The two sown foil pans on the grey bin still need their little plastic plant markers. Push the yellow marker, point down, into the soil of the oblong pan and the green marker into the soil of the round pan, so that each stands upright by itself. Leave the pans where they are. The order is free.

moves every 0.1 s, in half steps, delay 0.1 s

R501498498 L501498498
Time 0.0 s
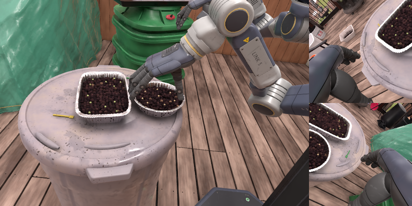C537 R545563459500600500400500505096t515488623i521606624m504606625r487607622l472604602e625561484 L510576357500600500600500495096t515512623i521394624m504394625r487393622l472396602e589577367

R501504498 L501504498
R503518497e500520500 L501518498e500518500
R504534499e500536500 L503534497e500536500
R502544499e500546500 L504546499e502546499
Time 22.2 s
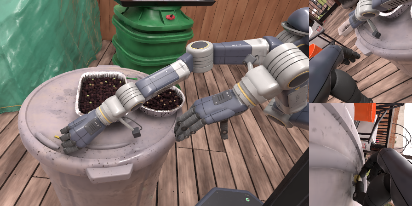C537 R448629359430567526464500407001t517534607i518558608m506543574r490540566l478539560e548576420 L539593342500600500600500495096t515512623i521394624m504394625r487393622l472396602e610591374

hold
Rm500500497r500500497l501500497
Rm500500497r500500497l501500498
Rt501503499m500500497l500500498
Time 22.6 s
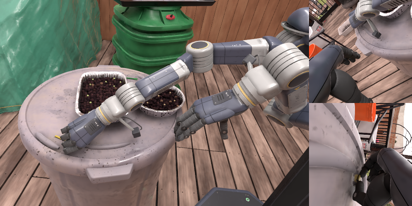C537 R448629359430567527464500407001t517534606i519558607m506543571r490540563l479539556e548576420 L539593342500600500600500495096t515512623i521394624m504394625r487393622l472396602e610591374

Rm500500497r500500497l500500498
hold
Rm500500497r500501497l500501498
hold
hold
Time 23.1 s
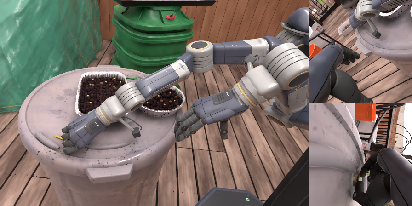C537 R448629359430567527464500407001t517534606i519558607m507543566r490540559l479540553e548576420 L539593342500600500600500495096t515512623i521394624m504394625r487393622l472396602e610591374

R502502501m500501498r500501499l500501499
R502498501
R502492501
R502486501r499501499
R504478499t500502499i500497500
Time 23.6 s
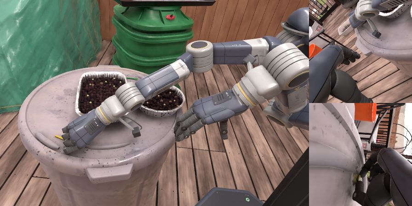C537 R448629359431567527464500407002t518534606i519557607m507544564r490542557l478541552e548575421 L539593342500600500600500495096t515512623i521394624m504394625r487393622l472396602e610591374

R504472499i500498500m500500502r500500501l500500501
R502466499m500500503r500500502l501499502
R502462499m500500503r500500503
R504468499m500500502r500500502
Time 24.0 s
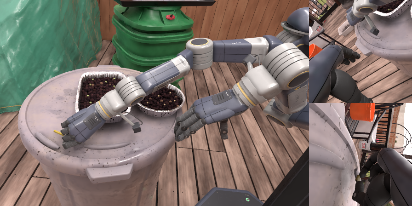C537 R448621359431567527464500407002t518534606i518557608m507544566r490542559l479540554e548572422 L539593342500600500600500495096t515512623i521394624m504394625r487393622l472396602e610591374

R504484499
hold
hold
R502498499
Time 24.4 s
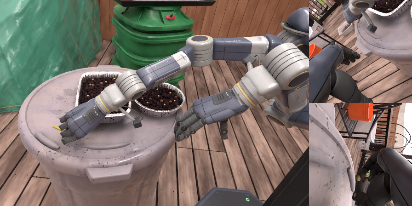C537 R448620359431567527464500407002t518534606i518557608m507544567r490542560l479540554e548571423 L539593342500600500600500495096t515512623i521394624m504394625r487393622l472396602e610591374

R502480501498502499500
R503448503492504494500e497472509
R505428509486508489500
R507426515481512485500
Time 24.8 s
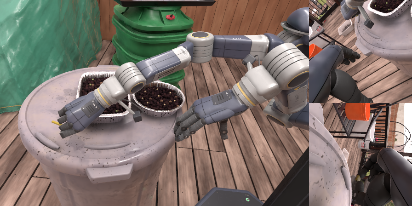C537 R448611360434571525461496408002t518534606i518557608m507544567r490542560l479540554e547567425 L539593342500600500600500495096t515512623i521394624m504394625r487393622l472396602e610591374

R506434521475516480500
R506442525475516478500
R506448527475516478500
R509452529475516480500
